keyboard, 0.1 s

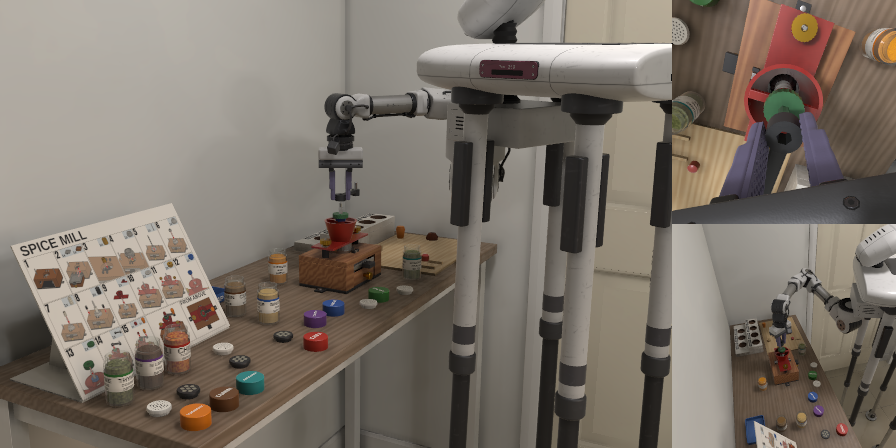R 10 391 1973, 0 100 0, -100 0 -1, 27. Base. Camera 620, 0 23 97, 100 0 0

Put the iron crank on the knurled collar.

> f2 x27
